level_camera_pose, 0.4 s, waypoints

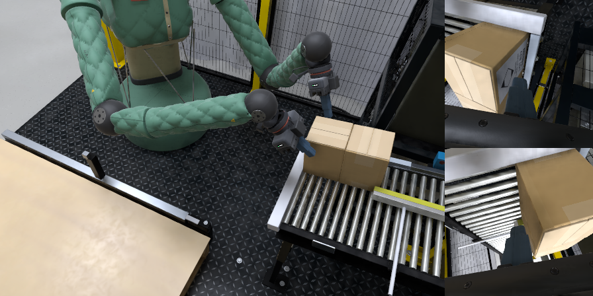R 255 720 575, 73 65 -21, 35 -9 93, 0. L 337 719 729, 27 81 -52, 58 29 76, 0. Camera 1377, 1 77 63, 100 -1 0
R564680394573565479535491593000 L584680432527581448558529576000

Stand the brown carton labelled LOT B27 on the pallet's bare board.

R571683396573565479536491593000 L587683424528581448558529576000
